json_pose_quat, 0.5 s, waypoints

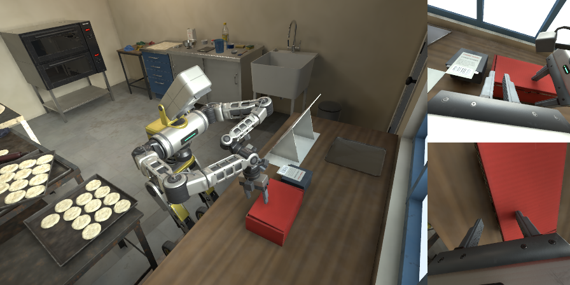R 495 -31 95, 19 1 -98, 98 6 19, 70. L 453 101 148, 93 5 -36, 6 -100 2, 18. Base. Camera 817 -629 865, -54 61 -57, 78 61 -9
{"right": {"position": [0.495, -0.031, 0.095], "rotation": [0.065, 0.681, 0.726, 0.069], "gripper": 0.070}, "left": {"position": [0.453, 0.101, 0.148], "rotation": [0.011, -0.825, -0.032, -0.564], "gripper": 0.018}, "base": [0.000, 0.000, 0.000]}

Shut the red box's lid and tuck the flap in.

{"right": {"position": [0.495, -0.033, 0.090], "rotation": [0.060, 0.681, 0.726, 0.066]}, "left": {"position": [0.455, 0.103, 0.147], "rotation": [0.027, -0.835, -0.008, -0.550]}}
